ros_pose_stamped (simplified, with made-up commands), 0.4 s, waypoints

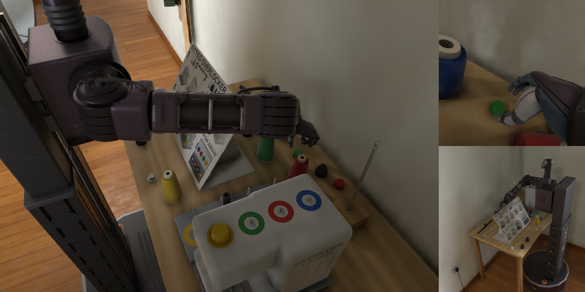R 593 -100 60, 0 0 -100, 96 -27 0, 48, tips 13 9 105, 20 69 105, 5 69 105, -8 34 55, -18 33 50. Base. Camera 98 -644 769, 26 65 -72, 92 -39 -2
pose: {position: {x: 0.5931, y: -0.1000, z: 0.0603}, orientation: {x: 0.795, y: 0.606, z: 0.000, w: 0.001}}
gripper: {position: 0.0477}
thumb: {thumb_x: 0.0126, thumb_y: 0.0089, thumb_z: 0.1049}
index: {index_x: 0.0200, index_y: 0.0692, index_z: 0.1053}
middle: {middle_x: 0.0050, middle_y: 0.0692, middle_z: 0.1054}
ring: {ring_x: -0.0079, ring_y: 0.0335, ring_z: 0.0552}
little: {little_x: -0.0180, little_y: 0.0331, little_z: 0.0500}
base: {forward: 0.0000, left: 0.0000, turn_left: 0.000}

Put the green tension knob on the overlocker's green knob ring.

pose: {position: {x: 0.5921, y: -0.1003, z: 0.0202}, orientation: {x: 0.797, y: 0.604, z: -0.001, w: 0.001}}
gripper: {position: 0.0479}
thumb: {thumb_x: 0.0125, thumb_y: 0.0092, thumb_z: 0.1049}
index: {index_x: 0.0200, index_y: 0.0693, index_z: 0.1053}
middle: {middle_x: 0.0050, middle_y: 0.0694, middle_z: 0.1054}
ring: {ring_x: -0.0080, ring_y: 0.0333, ring_z: 0.0547}
little: {little_x: -0.0179, little_y: 0.0331, little_z: 0.0501}
base: {forward: -0.0002, left: 0.0001, turn_left: 0.000}
